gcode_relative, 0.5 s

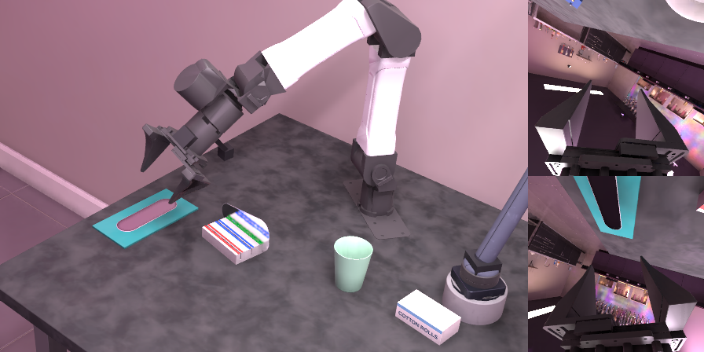R 476 -302 900, 73 11 -67, -52 73 -44, 75. L 262 345 912, 91 -31 -28, 23 93 -28, 75. Camera 668 987 1751, -24 -81 -54, -97 25 6

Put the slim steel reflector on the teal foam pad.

T1 G91 G1 X-2.5 Y0.0 Z2.8 A0.5 B1.0 C0.1 S75.0
